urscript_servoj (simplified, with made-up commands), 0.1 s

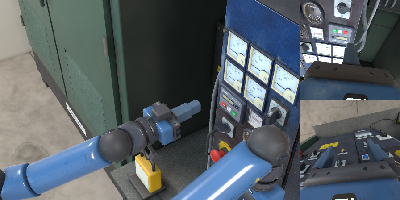R joints 0 48 64 0 -113 0, 683 -216 1144, 0 0 -100, 0 100 0, 94. L joints -22 15 96 -52 -28 47, 712 50 1247, 100 0 5, 0 100 0, 0. Torso joints 830. Camera 241 -567 1947, 37 66 -66, 86 -51 -3
right: servoj([0.0001, 0.8408, 1.1239, -0.0001, -1.9649, 0.0004])
right: rq_move(0)
left: servoj([-0.3838, 0.2676, 1.6790, -0.9060, -0.4934, 0.8189])
left: rq_move(255)
set_torso([0.830])

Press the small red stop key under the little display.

left: servoj([-0.3831, 0.2690, 1.6790, -0.9025, -0.4954, 0.8143])
